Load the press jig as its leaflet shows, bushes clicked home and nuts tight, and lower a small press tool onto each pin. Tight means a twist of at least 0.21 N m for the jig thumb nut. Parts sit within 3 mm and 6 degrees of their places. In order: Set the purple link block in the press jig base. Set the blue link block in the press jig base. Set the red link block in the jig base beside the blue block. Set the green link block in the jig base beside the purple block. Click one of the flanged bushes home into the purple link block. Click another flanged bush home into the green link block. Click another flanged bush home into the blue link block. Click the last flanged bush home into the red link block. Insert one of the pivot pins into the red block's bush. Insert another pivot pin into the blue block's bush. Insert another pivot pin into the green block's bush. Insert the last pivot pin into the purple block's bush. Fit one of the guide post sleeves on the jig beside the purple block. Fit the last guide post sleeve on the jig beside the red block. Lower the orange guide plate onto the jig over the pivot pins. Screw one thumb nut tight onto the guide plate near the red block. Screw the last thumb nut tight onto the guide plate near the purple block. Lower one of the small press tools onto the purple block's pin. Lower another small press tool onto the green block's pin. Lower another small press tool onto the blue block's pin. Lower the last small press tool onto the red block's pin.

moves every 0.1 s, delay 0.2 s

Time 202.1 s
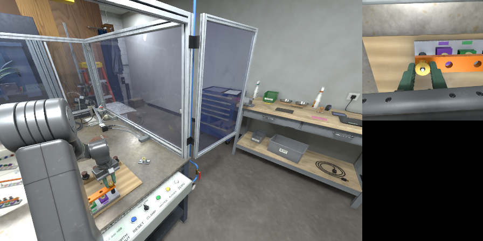C525 R408654378500600500423500436027e429532314

R500499500500555500500
R500499500500555500500
R500499500501556500500
R500499500501555500500
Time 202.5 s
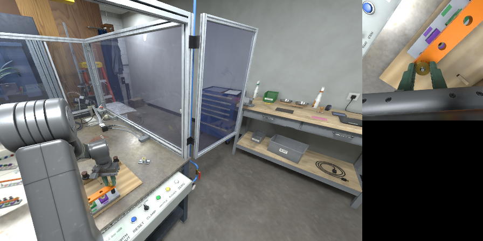C525 R408654378500600500401500511027e428532314

R500499499501555500500
R500499499500555501500
R500499499500555501500
R500499499500555500500
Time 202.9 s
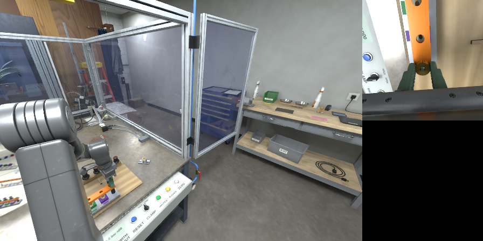C525 R408654378501600500440500580027e428532314

R500499499500556500500
R501499499500553500500
R501500499501534500500
hold
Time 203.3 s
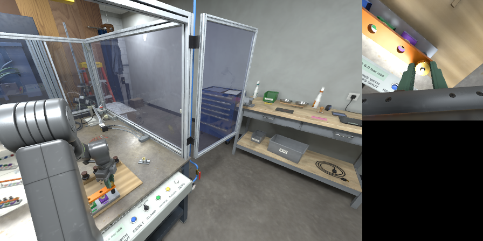C525 R408654378500600500516500599028e429532314

R500500499500503500500
hold
hold
R500499499500501500514
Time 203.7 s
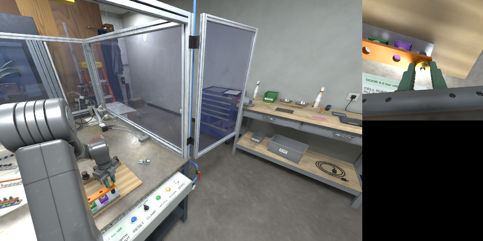C525 R408654378500600500535500594027e428532314

R500499499500501500511
hold
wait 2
R501493499500500500500
R500486501500498500500
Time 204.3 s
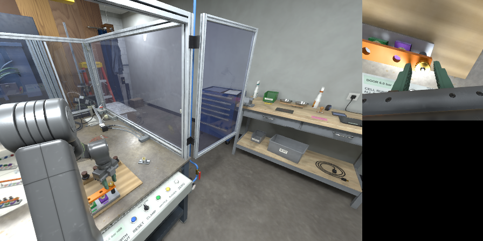C525 R408654378500600500536500593038e428532314

R496482513500487500500
R491484525500475500500
R487489534500467500500
R486493536500464500509
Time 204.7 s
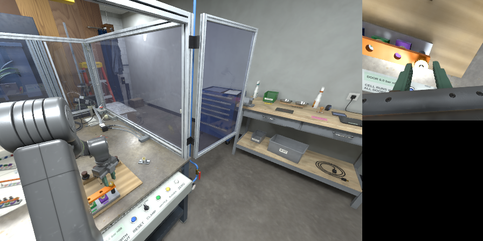C525 R406649382500600500523500597038e429532315

R487495537500463500500
R487497537500463500500
R487498538500463500500
R486499538501463500500
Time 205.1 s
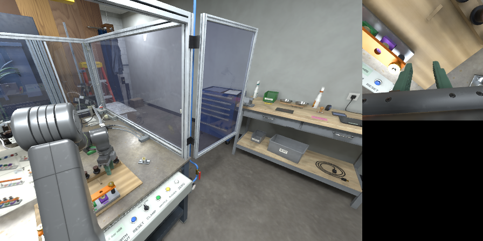C525 R401646398500600500471500596038e425540324

R486500537501463501500
R486502536500464501500
R487503537500464500500
R487505537501463500500
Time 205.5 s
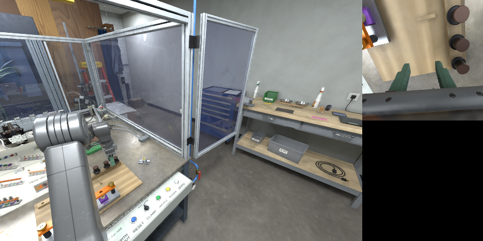C525 R394646414500600500425500566047e420551335

R487507535501465500500
R488509531500469500500
R491510522500477500500
R495510512501487500500
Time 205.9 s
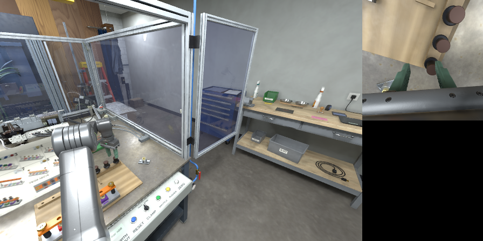C525 R389649430500600500402500520047e415567346

R498505504501494500500
hold
R500499499
hold
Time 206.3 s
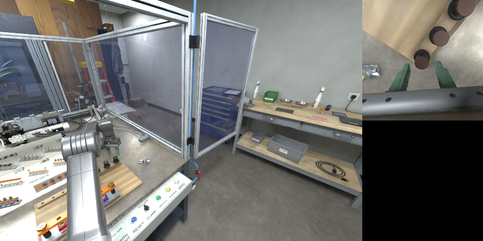C525 R387653435500600500400500502047e414573349

R500500499
R500503499
R500507498
R501510498
R500512499
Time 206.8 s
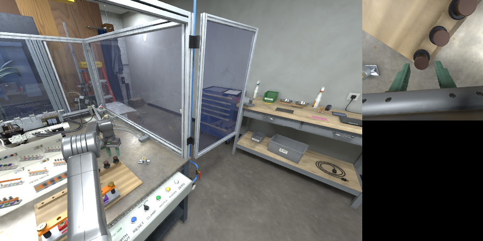C525 R387654435500600500400500502047e414573349

R500511499
R500509499
hold
hold
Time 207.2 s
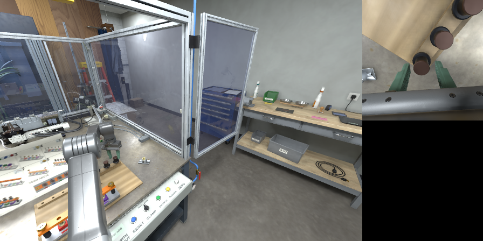C525 R387659435500600500400500502047e414575350

R500499498500500500473
R500499498
hold
hold
hold
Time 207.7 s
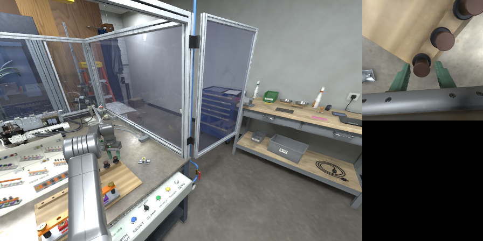C525 R387660435500600500400500502047e414575350

hold
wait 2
R500494499
R500489499
R500484499
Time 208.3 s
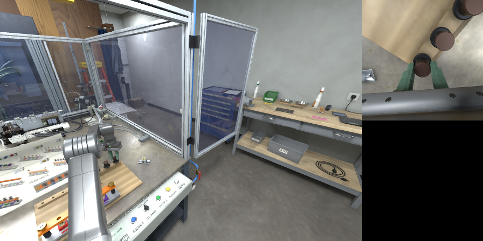C525 R387660435500600500400500502029e414575350

R500483498
R501480496
R502477492500499500500
R504473479500496500500
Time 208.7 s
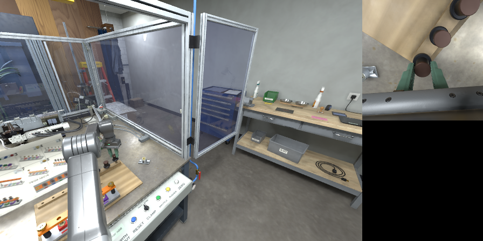C525 R387654435500600500400500502029e414572348

R506471466500492500500
R508474455500490500500
R509480450500489500500
R509486448500489500500
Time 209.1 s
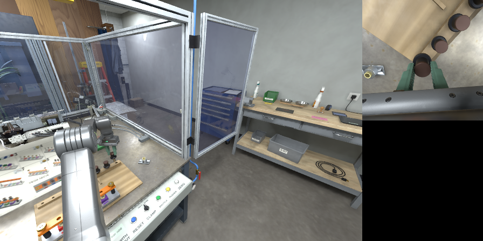C525 R389643425500600500400500494029e418556338

R509489447500489500500
R510492446499489500500
R510493446499488500500
R510495446500488499500
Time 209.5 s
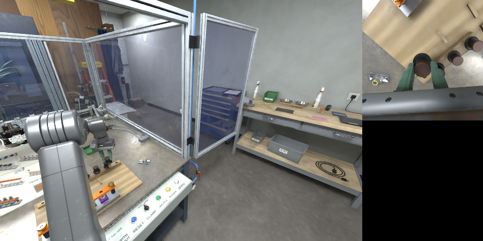C525 R393638403500600501402500478029e424539322

R510497447500488499500
R509499449499489500500
R508501455499490500500
R506503467500493500500
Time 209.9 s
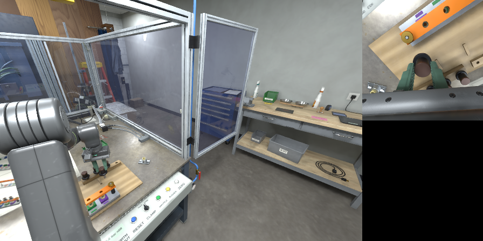C525 R397636381500600501408500461029e429528306

R504504480500496500500
R502502490
hold
hold
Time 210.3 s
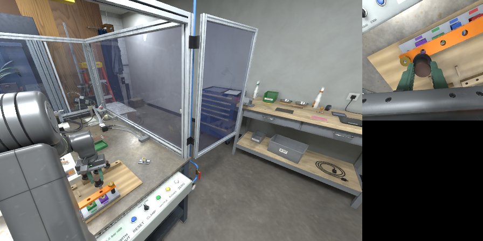C525 R399638369500600500412500453029e431525300

hold
hold
R500503499500499501500
R500507499499499502500
R500508499
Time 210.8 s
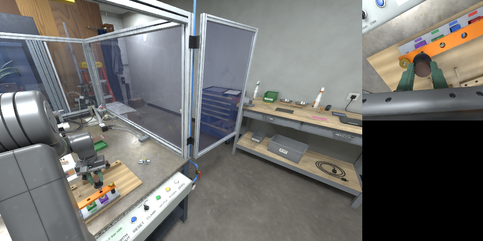C525 R399638369499600500412500453029e431525301

R500506499
R500506499
R501507499
R501510499
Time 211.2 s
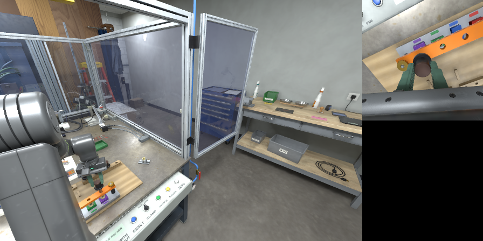C525 R399642369498600499412498452029e430526302

R501511499
R500510499
R500507499
R500503499
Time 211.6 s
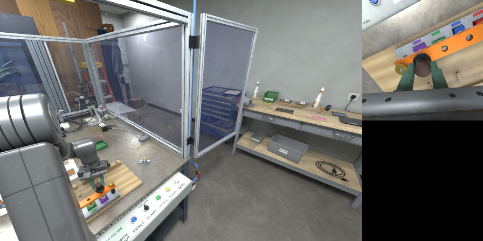C525 R399647369498600499412498452029e429528305

hold
hold
R500501499500500500514
R500501499500500500510
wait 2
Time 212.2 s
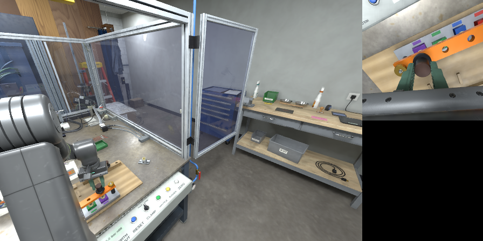C525 R399647369498600499412498452029e428528305

hold
R501499499
R501496499
R501490499
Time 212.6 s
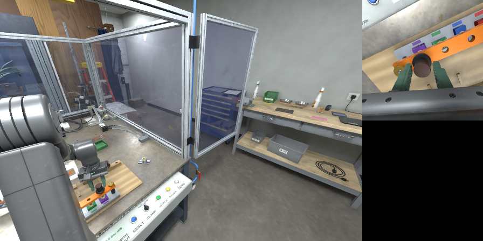C525 R399648369498600499412498452039e428528305

R498486507501499500500
R493484519500497500500
R487488531500494500500
R483494541500492500500
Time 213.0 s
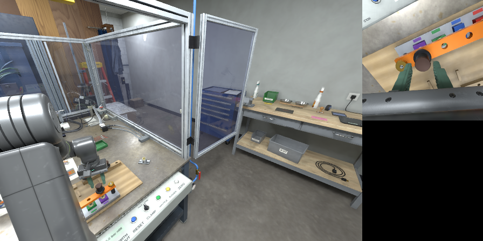C525 R397643373498600500413498451039e429528306

R482499546500492499507
R482501547501492499500
R481502546501491500500
R481503546501491500500
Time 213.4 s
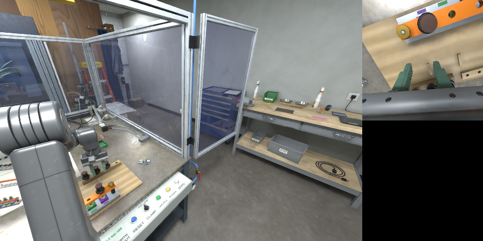C525 R390642391500600499420499441039e422537317

R481506546501492500500
R482509546501492500500
R483512542501492500500
R485517537501493500500
